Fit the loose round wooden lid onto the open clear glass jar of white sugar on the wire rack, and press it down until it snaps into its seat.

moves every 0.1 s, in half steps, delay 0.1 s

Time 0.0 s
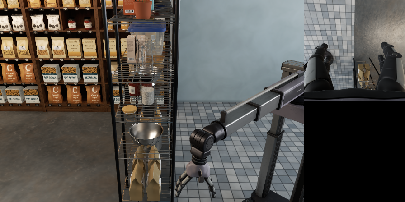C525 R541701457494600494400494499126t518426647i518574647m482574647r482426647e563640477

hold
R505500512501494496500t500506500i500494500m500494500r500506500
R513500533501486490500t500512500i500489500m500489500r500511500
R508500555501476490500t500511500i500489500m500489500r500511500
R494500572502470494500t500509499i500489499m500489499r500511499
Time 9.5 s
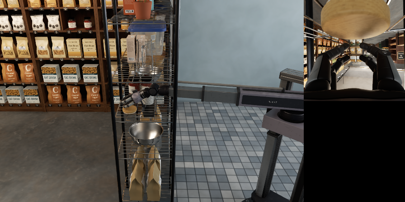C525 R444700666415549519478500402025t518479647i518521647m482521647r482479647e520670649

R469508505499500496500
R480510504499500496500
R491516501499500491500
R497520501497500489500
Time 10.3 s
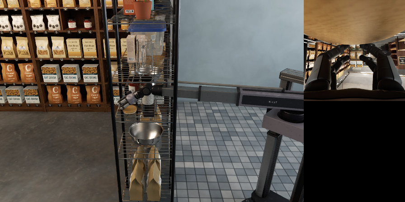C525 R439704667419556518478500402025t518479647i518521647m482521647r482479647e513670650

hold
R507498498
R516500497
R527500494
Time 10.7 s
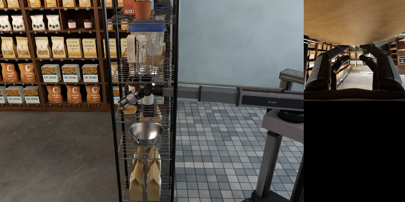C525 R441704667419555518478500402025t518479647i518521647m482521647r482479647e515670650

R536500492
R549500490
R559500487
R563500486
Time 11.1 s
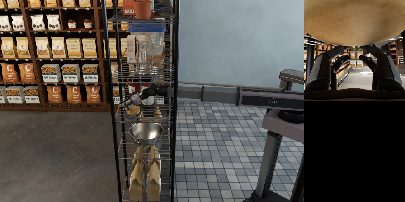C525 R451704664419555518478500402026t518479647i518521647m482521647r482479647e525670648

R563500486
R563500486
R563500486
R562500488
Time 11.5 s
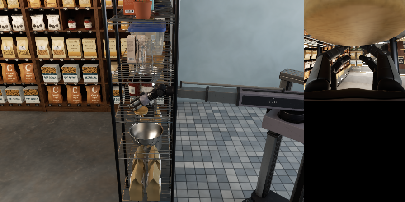C525 R465704661419555518478500402026t518479647i518521647m482521647r482479647e539670645

R562500488
R563500486
R563500486
R561500486
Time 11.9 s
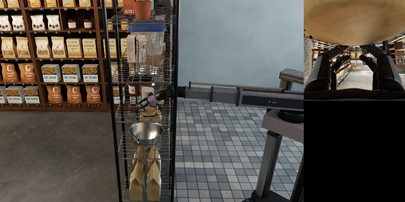C525 R478704659419555518478500402026t518479647i518521647m482521647r482479647e553670642

R561500486
R554500488
R547502490
R538500493
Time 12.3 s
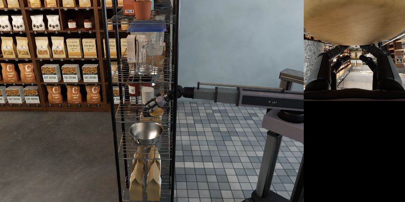C525 R491704656419555518478500402026t518479647i518521647m482521647r482479647e565670639

R527500494t500497500i500502500m500503500r500497500
R518500497t500491500i500509500m500508500r500492500
R509500499t500486500i500513500m500513500r500487500
R504500499t500484500i500517500m500517500r500483500
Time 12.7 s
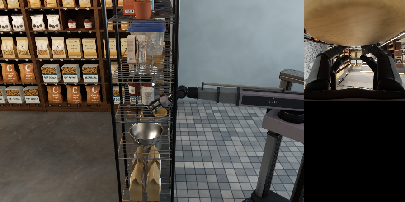C525 R495704655419555518478500402040t518471647i518528647m482527647r482473647e570670638

Rt500483500i500518500m500519500r500481500
Rt500483500i500519500m500519500r500481500
Rt500482500i500519500m500519500r500481500
Rt500482500i500519500m500519500r500481500
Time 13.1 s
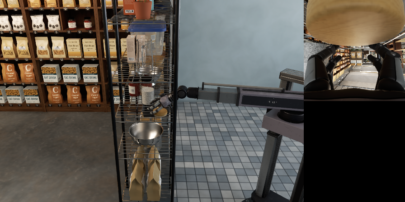C525 R495704655419555518478500402083t518450647i518549647m482549647r482451647e570670638

R500494500499500502500t500483499i500518499m500518499r500482499
R500486500502500507500
R504476499503500511500
R507468498505500518500t500498500i500502500m500502500r500498500
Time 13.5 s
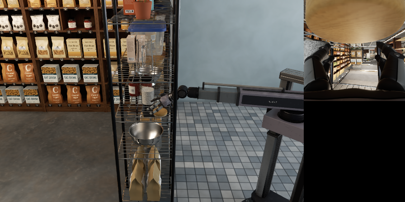C525 R496701655416551519478500402117t518433646i518566646m482566646r482434646e572670638

R514456496505500525500
R523446494506500529500
R531442493508500530500
R538438493507500531500t500501500
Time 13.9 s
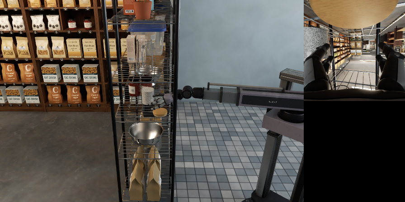C525 R500690654408533521478500402118t518432646i518567647m482567647r482433647e581670636

R541442490508500530500
R541450490507500525500
R534462492505500518500
R526474496502500513500
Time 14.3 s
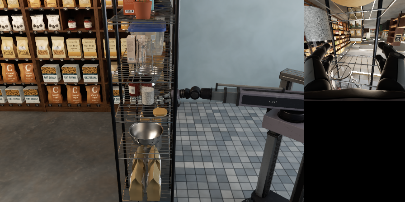C525 R509679652404515522478500402118t518433646i518567647m482567647r482433647e592670633

R516484497501500509500
R509490499
hold
hold
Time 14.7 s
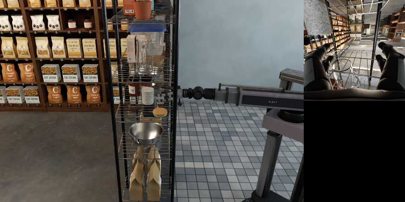C525 R511676652403511522478500402117t518433646i518567647m482567647r482433647e595670633

hold
R501502498
R501512498e500514500
R500528500e500528500
R500542500e500540500
R500552500e500544500
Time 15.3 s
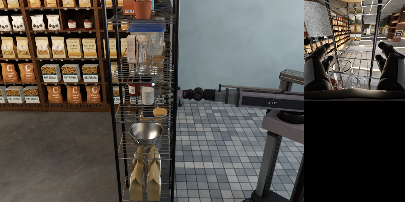C525 R511680652403511522478500402117t518433646i518567647m482567647r482433647e595675633

R500556500e500544500
R500554500e499544502
R500550500e500542500
R500548500501500504500e500544500
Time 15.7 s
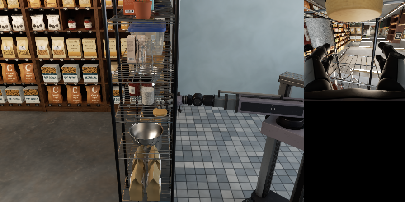C525 R511691651403513522478500402117t518433646i518567647m482567647r482433647e595685633

R500546500e500544500
R500548500e500544500
R500548500e500542500
R500542500e500544500
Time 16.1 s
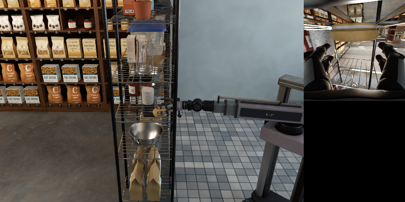C525 R511701651403512522478500402117t518433646i518567647m482567647r482433647e595695633

R500526500e500534500
hold
hold
hold
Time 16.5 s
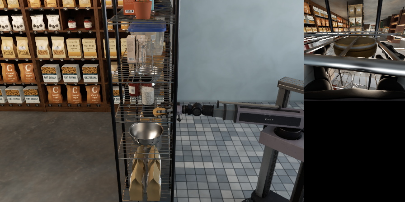C525 R511706651403510522478500402117t518433646i518567647m482567647r482433647e595699633

hold
Rt500501500i500499500
R497500501t500506500i500494500m500494500r500506500
R494500500t500512500i500488500m500488500r500512500
R494500500t500511500i500488500m500488500r500512500
